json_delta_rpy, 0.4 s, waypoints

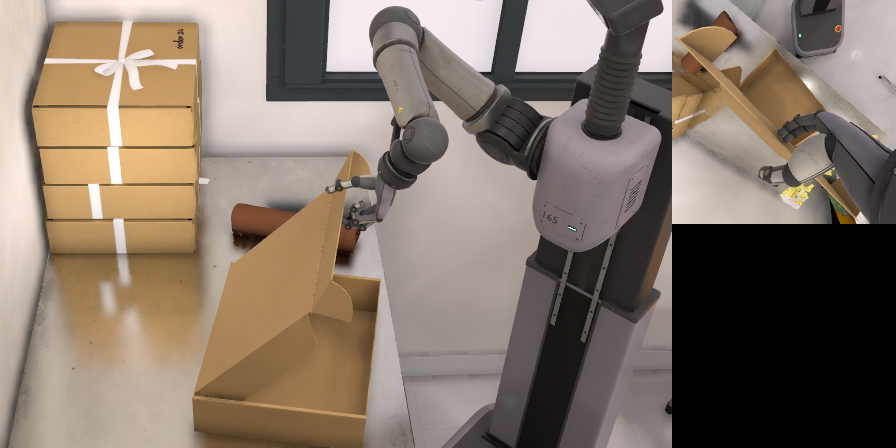R 441 -251 394, 47 -80 -38, -20 32 -93, 47, tips 12 9 104, 20 70 105, 5 69 106, -8 34 55. Camera 1465 543 1409, -61 -48 -63, -65 76 5

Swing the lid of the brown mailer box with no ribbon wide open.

{"arm": {"position": {"x": 87.3, "y": -134.6, "z": 75.3}, "rotation": {"roll": -3.7, "pitch": -4.7, "yaw": 6.9}, "grip": 0.57, "thumb": {"thumb_x": 0.1, "thumb_y": -0.4, "thumb_z": -0.1}, "index": {"index_x": -0.1, "index_y": -0.2, "index_z": -0.2}, "middle": {"middle_x": 0.2, "middle_y": -0.6, "middle_z": -0.8}, "ring": {"ring_x": 0.0, "ring_y": 0.2, "ring_z": -0.6}}}
